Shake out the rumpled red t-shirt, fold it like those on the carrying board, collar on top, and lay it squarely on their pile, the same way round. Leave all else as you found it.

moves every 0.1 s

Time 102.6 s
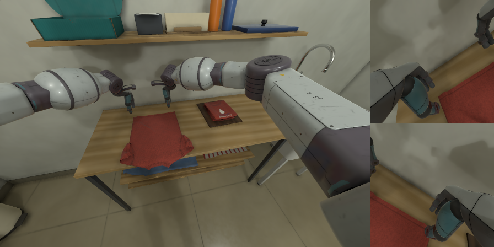C542 R471624440501600491478509597044t521526653i530590654m506590655e566542350 L410625420502600491522491403044t521474653i530409655m506410654e380541293

L499498499
R500499500
hold
hold
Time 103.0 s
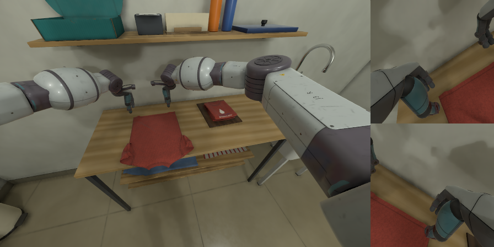C542 R471624440501600491478509597044t521526653i530590654m506590655e566542350 L410624420502600491522491403044t521474653i530409655m506410654e379541293

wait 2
R500500499 L500500499 B501500500
R501500497 L501500497 B503500500
R501500495 L501500495 B505500500
R502501493 L502501493 B507500500
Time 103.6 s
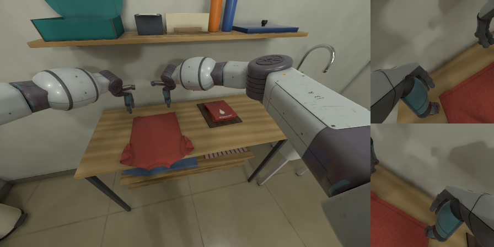C542 R471624439501600491478509597044t521526653i530590654m506590655e567542350 L410624419502600491522491403044t521474653i530409655m506410654e378541292

R503501491 L502501491 B510500500
R503500489 L503500489 B512500500
R503500488 L504500488e493493494 B513500500
R504501487 L504501487 B514500500
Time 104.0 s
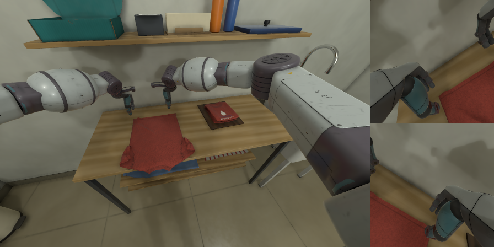C542 R472624434502600492478509597044t521526653i530590654m506590655e572540350 L411624414502600491522491403044t521474653i530409655m506410654e375539289

R504500485 L504500486 B515500500
R504500485 L504500486 B515500500
R504500486 L504501486 B515500500
R503500486 L504501486 B515500500
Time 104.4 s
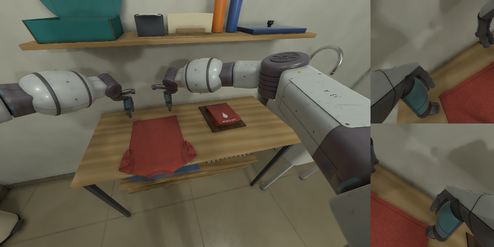C542 R474624428501600492478509597044t521526653i530590654m506590655e577539349 L413624408502600491522491403044t521474653i530409655m506410654e371538286

R504500487 L504500487 B514500500
R504500489500500499500 L503500488 B512500500
R503500490 L503500490 B510500500
R502499491 L502499492e496496495 B508500500
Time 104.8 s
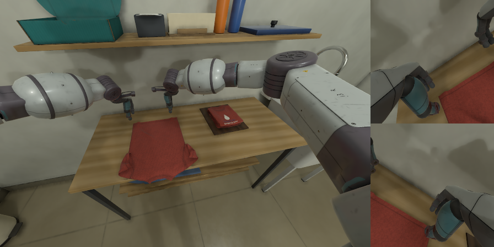C542 R476624423502600492478509597044t521526653i530590654m506590655e580539349 L415624403502600491522491403044t521474653i530409655m506410654e368538283

R502499494 L501499494e498497498 B506500500
R501500496 L501500496e499498499 B504500500
L501501497
L500500499
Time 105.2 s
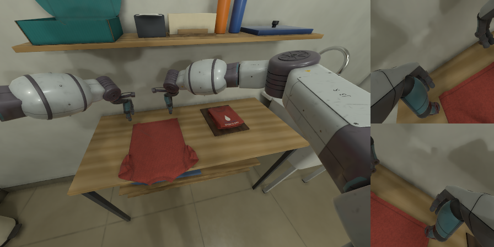C542 R476624421502600492478509597044t521526653i530590654m506590655e582538348 L415624401502600491522491403044t521474653i530409655m506410654e368537281

hold
hold
hold
hold
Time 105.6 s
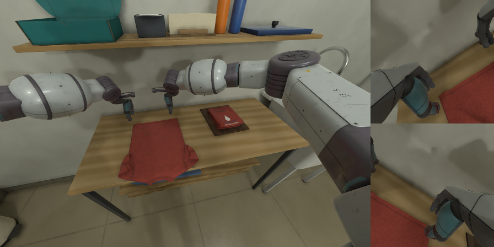C542 R476624421502600492478509597044t521526653i530590654m506590655e581538348 L415624401502600491522491403044t521474653i530409655m506410654e368537282

R499499493t500497500i500503501m500503500 L500501500500503500500t500497500i500504499m500503500
R497498485501500500500 L500501500500507500500t500495500i500505499m500502500
R496497480i500502500 L500502500501508500500t500499500i500502500m500501500
R495498477 L500502500501509499500t500498500i500501500m500501500
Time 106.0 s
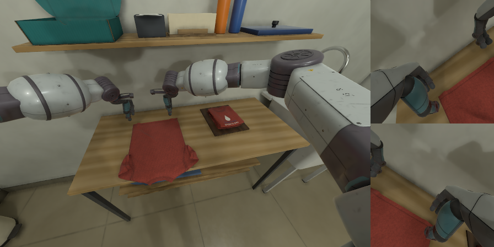C542 R475624417502600492478508597049t521523653i530593655m506593655e583538348 L415624401501600491515491402038t522471653i530413654m506412654e367538281

R494498476501500500500 L500503500500511499500t500501500
R493499475 L500503500500512500500
R493499473501500501500 L501503500501512500500
R492498471 L501503500501512499500
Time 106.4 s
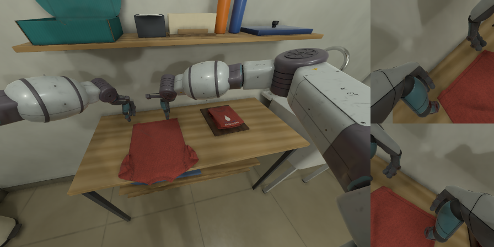C542 R472623404501600495478506597050t521523653i530593654m506593655e585537347 L415626401500600492496492400038t522471653i530413654m506412654e366540279

R491498470501500500500 L500504500501513499500e498504498
R490499469 L499504500501514499500
R489500468501500500500e495496501 L500504500500515499500
R488499468 L500504500500515499500
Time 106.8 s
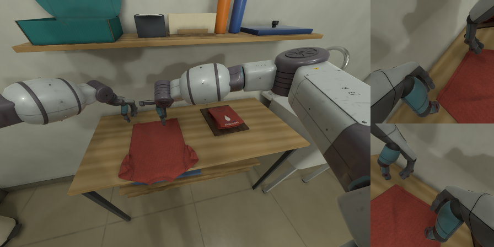C542 R468622391501600497478503598050t521523653i530593654m506593655e585536348 L415628401500600493475493403038t522472653i530413654m506413654e365542279

R487499467501500500500 L501503501501515499500
R487499467501500500500 L501505499501515499500
R485500467501500500500 L501505500501516500500
R485500467501500500500 L500505500500516500500
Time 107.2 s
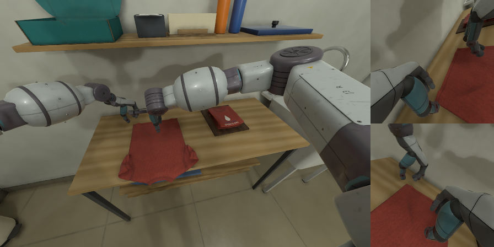C542 R462622377500600499478501598050t521523653i530593654m506593655e580536348 L416629401499600495453495412038t522472653i530413654m506413654e365548279

R485501467 L500504500500516499500e504511503
R484501467500500500500 L500504500501516499500
R483501468500500500500 L500504500501516499500
R482502468e477500503 L501505500500516500500
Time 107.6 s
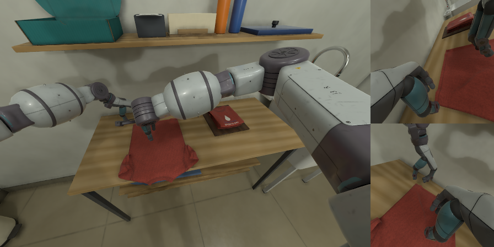C542 R455622362500600500479500598050t521523653i530593654m506593655e573537350 L416631401499600497433497426038t522472653i530413654m506413654e367554280

R482504469e476501503 L500504500500515500500
R482505470e474504502 L500504500500515500500i500499500
R481506471e475506502 L500505500501514500500
R480506473e473505501 L501503501501514499500
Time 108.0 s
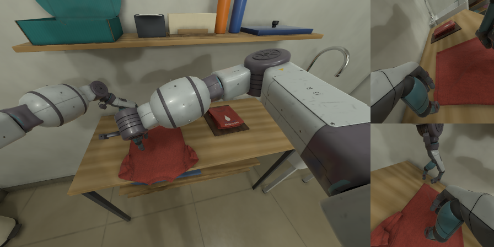C542 R447624349500600500478500598050t521523653i530593654m506593655e562538350 L416632402499600498418498443038t521472653i530413654m506413654e371558283

R482508473 L500505499500514499500
R481506475 L500502501500513500500
R482507476 L501504500500512500500
R483507478 L501504500500511500500
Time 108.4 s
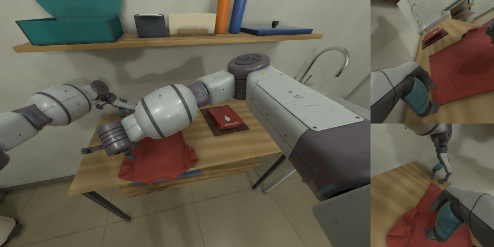C542 R439627337500600500478500598050t521523653i530593654m506593655e550541350 L416634402500600499408500460039t522472653i530412654m506413654e376562287

R484506480 L500502500500511500500
R485505482 L500502500500510500500
R486505484 L500502500500508500500
R488505486 L501502501500507500500
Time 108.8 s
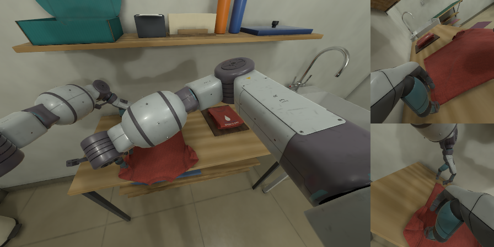C542 R433629329500600500479500598050t521523653i530593654m506593655e540544349 L416635402500600500403500475039t522472653i530412654m506413654e380563291

R493503491
L500501500500502500500
hold
hold
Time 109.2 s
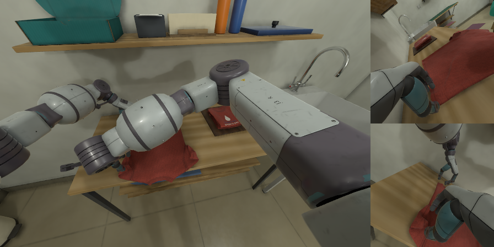C542 R431630327500600500478500598050t521523653i530593654m506593655e537545349 L416636402501600500402501479039t522472653i530412654m506413654e382564292

hold
hold
R500501500
R500501501 L500501501
hold
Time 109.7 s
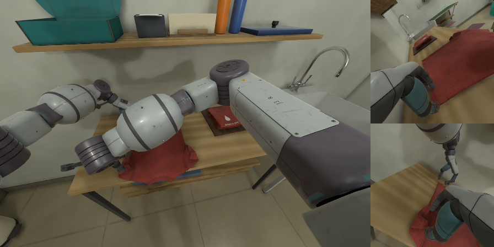C542 R431630327500600500478500598050t521523653i530593654m506593655e538545349 L416636402501600500402500479039t522472653i530412654m506413654e382564292

hold
L500500500500499501500
hold
R500502499t500504500i500497500m500496500 L500500500500500500500
